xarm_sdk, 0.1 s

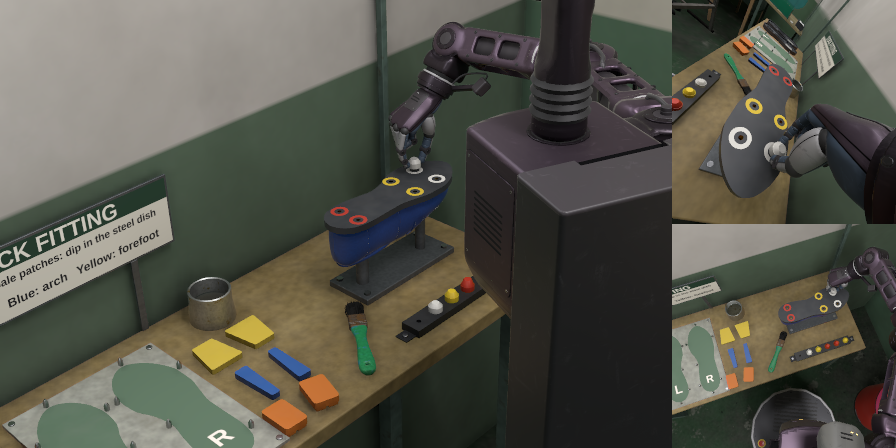R 587 -68 167, 0 -1 -100, -19 98 -1, 8, tips 12 25 104, 13 55 105, 5 38 53, -8 35 47, -18 35 42. Base. Camera -838 569 959, 82 -28 -50, -35 -93 -5
arm.set_servo_cartesian([586.5, -67.8, 166.8, -179.7, 0.0, -169.2])
arm.set_gripper_position(89)
arm.move_thumb(12.0, 25.3, 104.0)
arm.move_index(12.7, 54.8, 104.8)
arm.move_middle(5.5, 37.9, 52.7)
arm.move_ring(-8.2, 35.3, 47.0)
arm.move_little(-18.4, 35.2, 42.5)
base.move(0.0, 0.0, 0.0)

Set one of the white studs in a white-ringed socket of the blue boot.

arm.set_servo_cartesian([586.6, -67.9, 164.3, -179.7, 0.1, -169.3])
arm.set_gripper_position(0)
arm.move_thumb(12.8, 37.5, 100.7)
arm.move_index(14.7, 42.0, 100.9)
arm.move_middle(5.5, 37.9, 52.6)
arm.move_ring(-8.3, 34.6, 47.6)
arm.move_little(-18.2, 35.3, 42.3)
